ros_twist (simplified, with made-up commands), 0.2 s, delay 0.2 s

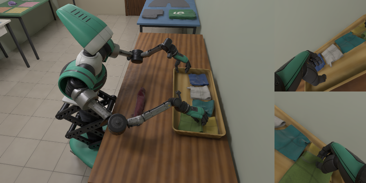R 756 -154 819, 33 0 -94, 94 1 33, 11, tips 15 34 124, 21 60 125, 4 60 125, -13 60 122, -28 62 109. L 646 174 935, 7 0 -100, -100 -2 -7, 39, tips 15 -20 124, 21 -74 125, 4 -74 125, -12 -75 122, -28 -77 109. Base. Camera 527 -904 1680, -14 74 -66, 99 15 -3

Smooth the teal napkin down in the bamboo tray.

right_twist: {linear: {x: 0.004, y: 0.001, z: 0.001}, angular: {x: 0.04, y: -0.05, z: 0.00}}
right_gripper: {position: 0.035}
right_thumb: {thumb_x: 0.000, thumb_y: -0.035, thumb_z: 0.000}
right_index: {index_x: 0.000, index_y: 0.034, index_z: 0.000}
right_middle: {middle_x: 0.000, middle_y: 0.035, middle_z: 0.000}
right_ring: {ring_x: 0.000, ring_y: 0.035, ring_z: 0.000}
right_little: {little_x: 0.001, little_y: 0.035, little_z: 0.000}
left_twist: {linear: {x: 0.000, y: 0.000, z: 0.000}, angular: {x: 0.00, y: 0.00, z: 0.00}}
left_gripper: {position: 0.039}
left_thumb: {thumb_x: 0.000, thumb_y: 0.000, thumb_z: 0.000}
left_index: {index_x: 0.000, index_y: 0.000, index_z: 0.000}
left_middle: {middle_x: 0.000, middle_y: 0.000, middle_z: 0.000}
left_ring: {ring_x: 0.000, ring_y: 0.000, ring_z: 0.000}
left_little: {little_x: 0.000, little_y: 0.000, little_z: 0.000}
cmd_vel: {linear: {x: 0.000, y: 0.000}, angular: {z: 0.00}}
